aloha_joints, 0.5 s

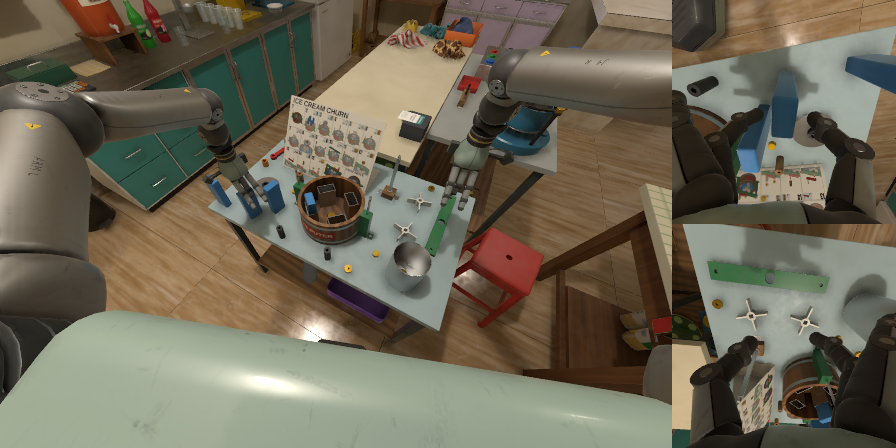R joints 110 26 -129 70 -67 27 -36, 655 -268 244, 1 0 -100, -98 19 -1, 60, tips 0 -40 145, 23 101 131, 0 38 146, -23 101 131. L joints 98 40 -126 64 -64 21 -10, 618 413 139, -2 -3 -100, 57 82 -4, 51, tips 0 37 145, 23 -102 130, 0 -32 147, -23 -102 129. Torso joints 761. Base. Camera 127 11 735, 55 8 -83, 14 -99 0
[1.707, 0.706, -2.206, 1.109, -1.120, 0.364, -0.167, 0.40, 0.000, 0.037, 0.145, 0.023, -0.102, 0.130, 0.000, -0.032, 0.147, -0.023, -0.102, 0.129, 1.925, 0.447, -2.256, 1.213, -1.171, 0.472, -0.630, 0.48, 0.000, -0.040, 0.145, 0.023, 0.101, 0.131, 0.000, 0.038, 0.146, -0.023, 0.101, 0.131, 0.761, 0.000, 0.000, 0.000]

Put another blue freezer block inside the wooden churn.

[1.697, 0.703, -2.207, 1.100, -1.115, 0.366, -0.169, 0.08, 0.000, 0.019, 0.145, 0.023, -0.102, 0.129, 0.000, -0.017, 0.147, -0.023, -0.102, 0.129, 1.925, 0.447, -2.256, 1.213, -1.171, 0.472, -0.630, 0.48, 0.000, -0.041, 0.145, 0.023, 0.103, 0.128, 0.000, 0.039, 0.146, -0.023, 0.103, 0.128, 0.761, 0.000, 0.000, 0.000]
